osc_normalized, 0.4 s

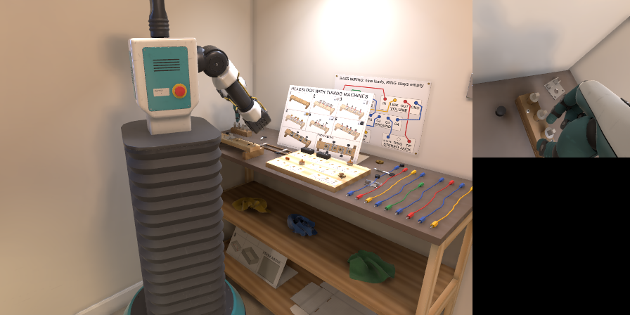R 475 -455 95, 1 3 -100, 86 -51 0, 12, tips 15 27 125, 15 66 126, 7 43 74, -10 40 66, -21 39 60. Base. Camera -1156 157 510, 88 -32 -35, -35 -94 -2

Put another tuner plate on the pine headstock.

[0.082, -0.331, -0.012, -0.008, 0.013, -0.445, 0.74, 0.000, 0.000, 0.000, 0.000, 0.000, 0.000, 0.000, 0.000, 0.000, 0.000, 0.000, 0.000, 0.000, 0.000, 0.000, 0.000, 0.000, 0.000]
